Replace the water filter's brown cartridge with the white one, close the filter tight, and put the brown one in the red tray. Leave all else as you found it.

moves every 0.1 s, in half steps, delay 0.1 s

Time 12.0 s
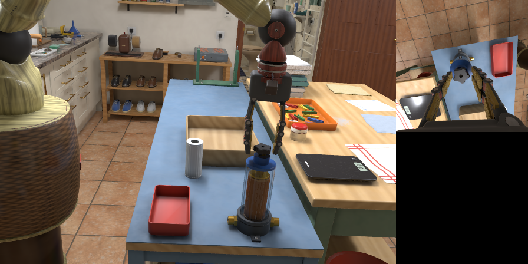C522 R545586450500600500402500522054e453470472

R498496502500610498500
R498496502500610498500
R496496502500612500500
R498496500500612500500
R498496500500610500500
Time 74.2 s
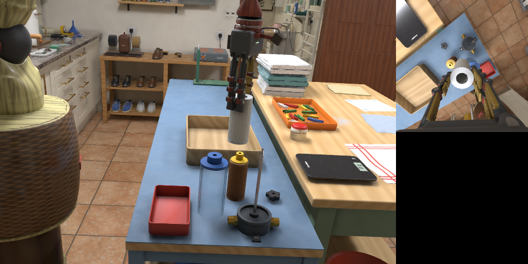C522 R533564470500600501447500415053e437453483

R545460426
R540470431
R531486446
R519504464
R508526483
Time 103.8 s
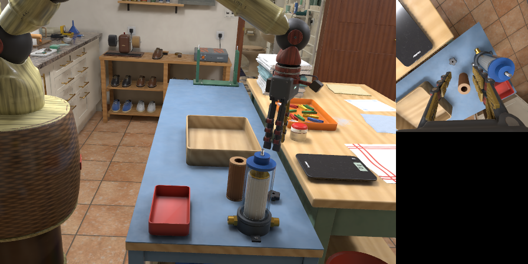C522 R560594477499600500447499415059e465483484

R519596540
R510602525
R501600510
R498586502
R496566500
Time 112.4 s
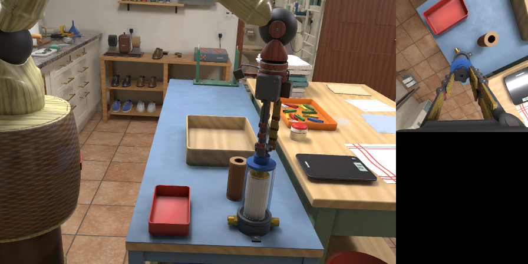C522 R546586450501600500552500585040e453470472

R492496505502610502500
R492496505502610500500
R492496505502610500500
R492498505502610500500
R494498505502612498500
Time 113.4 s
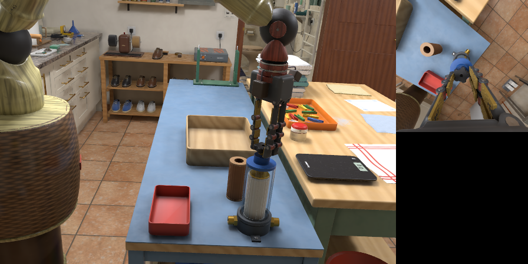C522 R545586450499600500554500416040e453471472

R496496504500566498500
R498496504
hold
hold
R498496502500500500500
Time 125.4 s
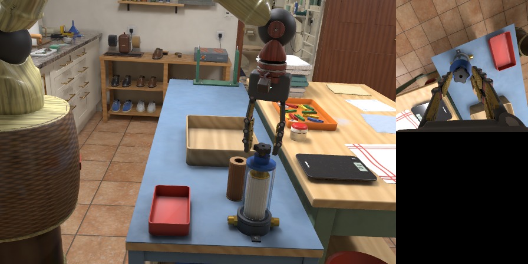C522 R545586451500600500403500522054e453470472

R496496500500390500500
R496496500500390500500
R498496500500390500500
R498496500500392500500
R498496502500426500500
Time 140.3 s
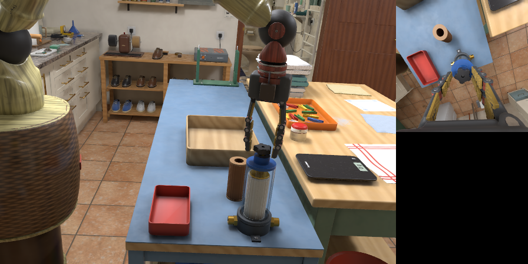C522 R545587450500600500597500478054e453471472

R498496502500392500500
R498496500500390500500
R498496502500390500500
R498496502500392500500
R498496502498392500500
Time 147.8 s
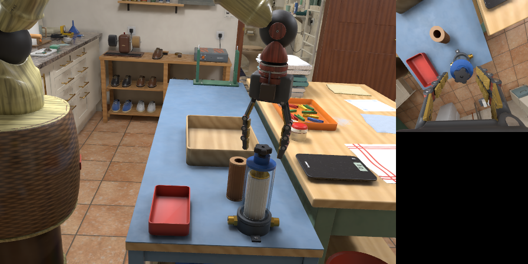C522 R546587450500600500593500462077e454471472

R496488502500504500500
R494472501500506500500
R494460503
R493458511
R489466529
R485474555
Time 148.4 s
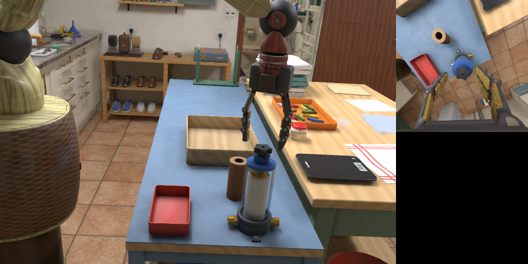C522 R545581451500600500592500460077e451468473

R479488578
R474504596
R473522600
R475536598
R476554586
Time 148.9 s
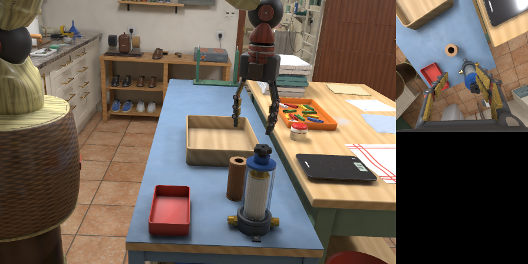C522 R540580471500600499592500460077e447463483

R480570569
R484580547
R490576525
R495562508
R496544502
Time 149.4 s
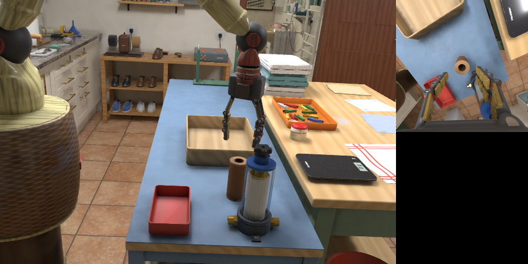C522 R536599487500600499592500460077e451469489

R498524500
hold
hold
R496496502
hold
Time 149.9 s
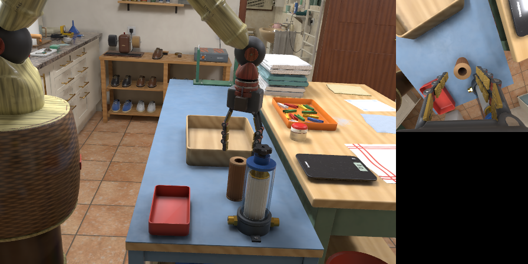C522 R536605487500600500592500460077e454472489

R498506500
R498522498
R498540498
R498548500
R498544500
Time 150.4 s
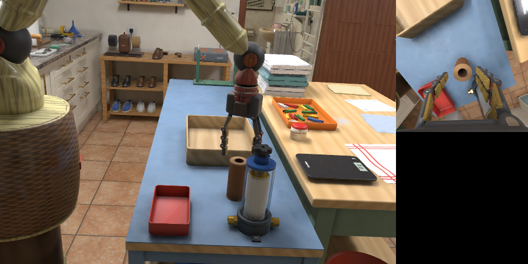C522 R536610487500600500592500460077e456475489

R498532500
R496518500
R496506502
hold
hold
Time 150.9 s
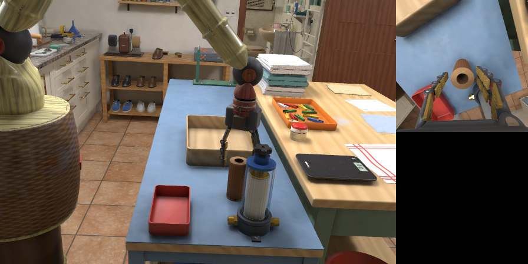C522 R536619487500600500592500460077e459479489

hold
R498498500502500500468
hold
hold
hold
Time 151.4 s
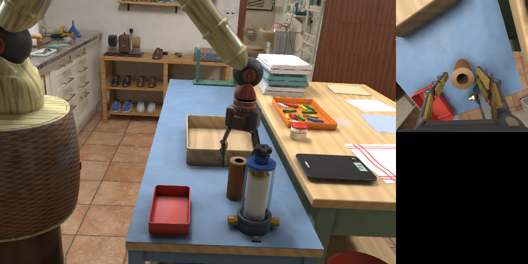C522 R536619487500600501592501460074e459479489

hold
hold
hold
hold
hold
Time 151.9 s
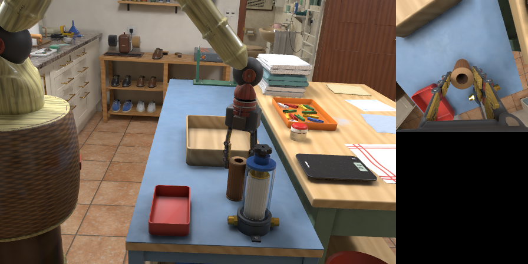C522 R536619487500600501592501460054e459479489

hold
R496490502
R496478502
R488466495
R475460486
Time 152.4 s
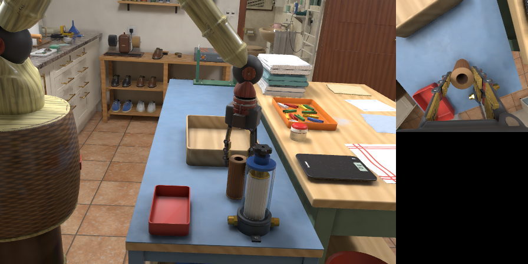C522 R536617487500600501592500460054e458478489

R454460476
R437460464
R421464457
R414466450
R410472450
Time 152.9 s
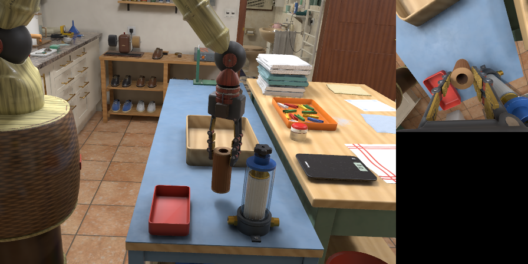C522 R521608478501600501592500460054e447467485

R412474448
R410480450
R412484450498500502500
R416490453
R427496460
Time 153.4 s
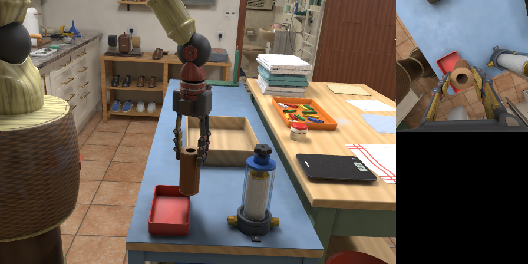C522 R498603465501600501592500460054e432456479

R446504471
R467512483
R485514493
hold
hold
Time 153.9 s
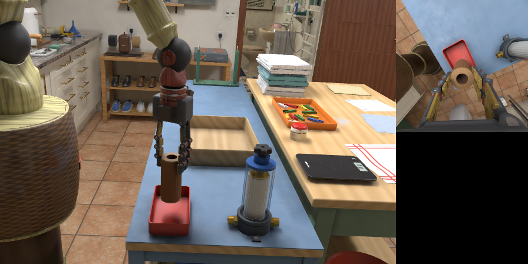C522 R488606459500600500592500460054e427454476

hold
hold
R498514502
R498534502
R498546502
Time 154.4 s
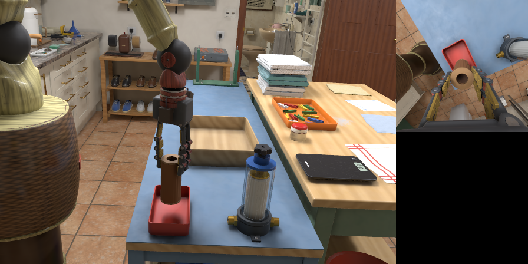C522 R488608459500600500592501460054e427455476

R498544502
R496534502
R496520502
R498506500
hold
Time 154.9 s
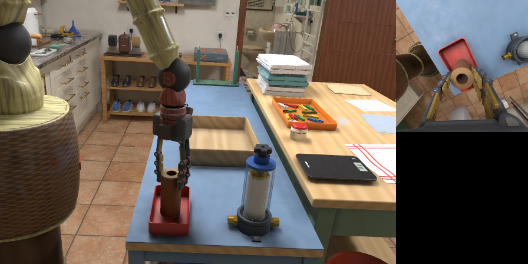C522 R488618459500600500592500460054e434461474

hold
R496496502
hold
R498500502
R498504502
R498496502
hold
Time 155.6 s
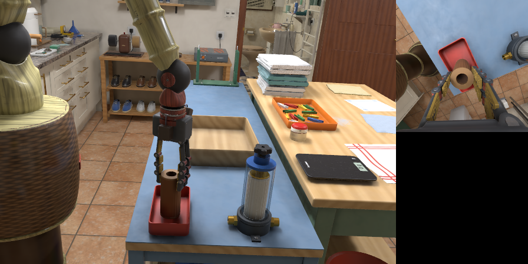C522 R488618459500600500592501460054e434462474

hold
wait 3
R498496500500500500530
hold
hold
hold
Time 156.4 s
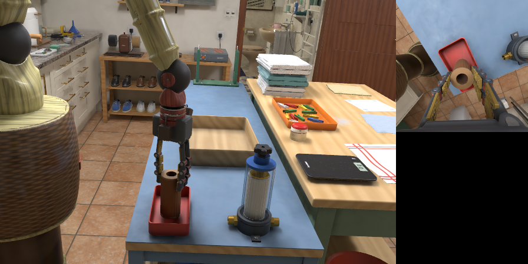C522 R488618459500600500592500460054e434461474

hold
hold
hold
hold
hold
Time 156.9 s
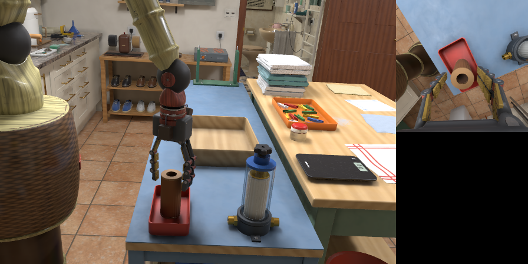C522 R488618459500600500592500460084e434461474

R496488502
R496472502
R498450502
R498432502
R498416502
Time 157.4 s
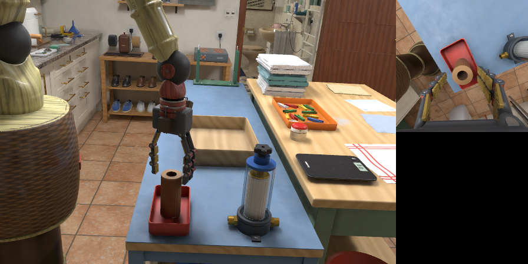C522 R488611459500600500592500460084e431458475

R498404500
R500404500
R498416500
R500434502
R500452502
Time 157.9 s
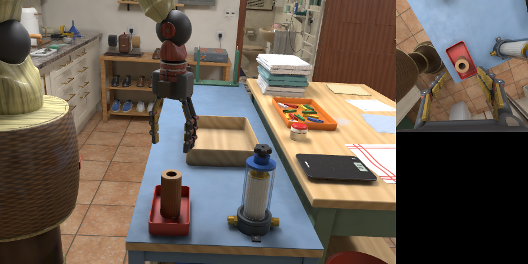C522 R488589459500600500592500460084e417447479

R500470500
hold
R496496500
hold
hold
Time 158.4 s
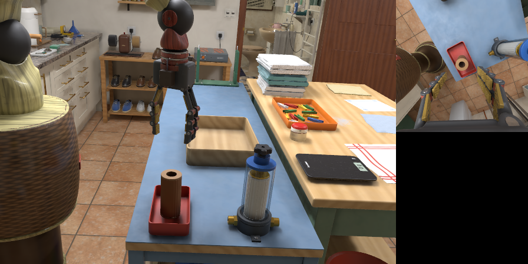C522 R488584459500600500592500460084e414445480

hold
hold
hold
hold
hold
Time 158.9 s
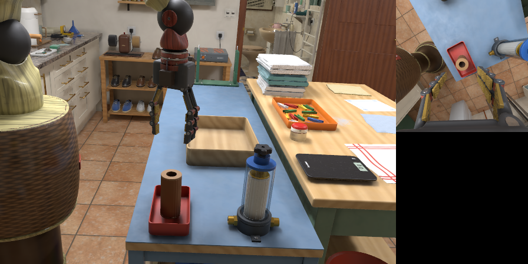C522 R488584459500600500592500460084e414445480

done
